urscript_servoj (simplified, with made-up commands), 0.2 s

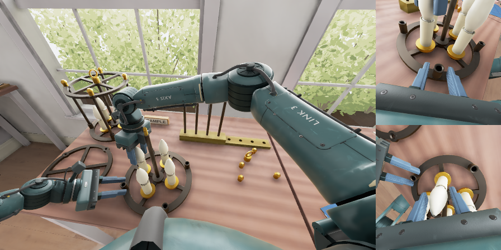R joints 96 -1 -104 73 -72 76 14, 438 89 115, -12 8 -99, 83 -54 -15, 47. L joints 67 69 -106 109 -27 28 -102, 383 163 34, 15 -85 -50, -98 -17 0, 37. Torso joints 380. Base. Camera 112 -17 517, 74 -16 -66, -21 -98 0
right: servoj([1.6701, -0.0243, -1.8234, 1.2785, -1.2528, 1.3200, 0.2484])
right: rq_move(146)
left: servoj([1.1733, 1.2083, -1.8471, 1.8969, -0.4759, 0.4936, -1.7821])
left: rq_move(169)
set_torso([0.380])
set_base([0.000, 0.000, 0.0000])

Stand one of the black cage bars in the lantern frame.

right: servoj([1.7137, -0.0171, -1.7900, 1.2794, -1.2236, 1.3653, 0.2467])
left: servoj([1.3042, 1.2519, -1.8958, 1.9603, -0.5812, 0.5116, -1.6180])
set_base([0.000, 0.000, -0.0004])
